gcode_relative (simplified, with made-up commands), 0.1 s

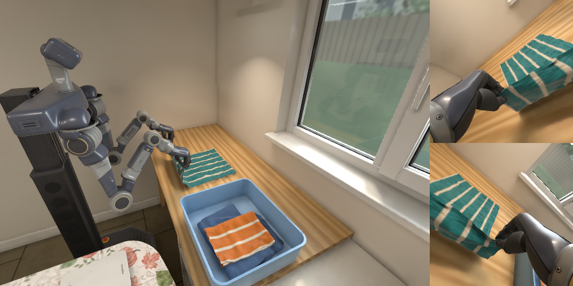R 469 -146 954, 13 0 -99, 99 0 13, 0, tips 13 41 124, 20 50 126, 2 48 126, -12 47 121, -28 49 109. L 463 144 953, 13 0 -99, -99 0 -13, 0, tips 15 -43 124, 22 -51 126, 2 -46 125, -13 -47 122, -27 -49 109. Base. Camera 253 -1013 1542, 37 81 -46, 91 -42 0

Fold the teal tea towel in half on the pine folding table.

T1 G91 G1 X2.2 Y-0.8 Z1.3 A-0.2 B0.3 C0.0 S0.0
T2 G91 G1 X2.0 Y0.0 Z0.8
